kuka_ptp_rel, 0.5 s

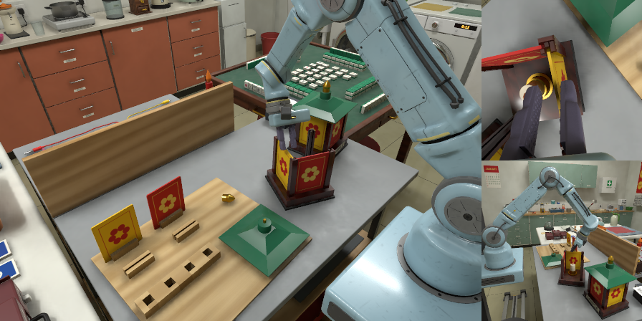R joints -1 42 -12 101 -7 81 -18, 494 -21 175, -46 21 -86, 42 91 0, 20. Torso joints 583. Base. Camera 32 543 665, 60 -53 -60, -67 -74 -2

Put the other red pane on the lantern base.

PTP_REL {A1 -6.31, A2 -0.11, A3 0.21, A4 -4.80, A5 9.63, A6 2.53, A7 14.79}
